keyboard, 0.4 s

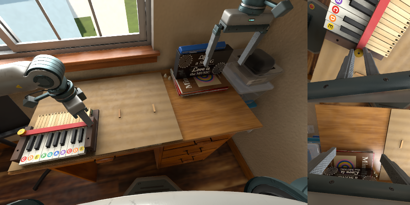R 269 295 421, 0 100 0, -100 0 -8, 128. L -281 480 270, 0 100 0, -71 0 70, 25. Base. Camera 576, 0 79 61, 100 0 0

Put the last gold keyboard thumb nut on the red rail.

L> q41 z15
